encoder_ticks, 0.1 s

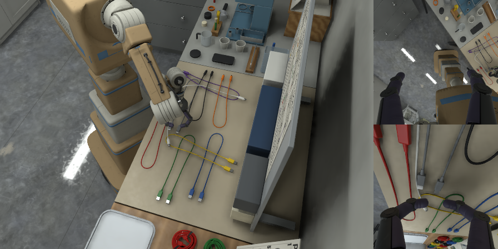R joints -10 56 -61 127 83 -112 25, 87 -421 36, -24 -28 -93, 77 -64 0, 26, tips 0 -22 130, 0 21 131. L joints 161 -3 -147 73 -82 82 -139, 358 197 556, 0 0 -100, 0 -100 0, 126, tips 0 75 146, 0 -74 147. Torso joints 579. Base. Camera -298 -1099 1177, 31 48 -82, 82 -57 -3
1935,2682,1355,3489,2988,779,2331,26,0,-22,130,0,21,131,3879,2015,379,2881,1115,2978,463,126,0,75,146,0,-74,147,579,0,0,2048

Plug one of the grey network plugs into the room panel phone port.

1894,2636,1413,3433,3018,802,2256,26,0,-23,130,0,21,131,3879,2015,379,2882,1115,2978,463,126,0,75,146,0,-74,147,579,0,0,2048
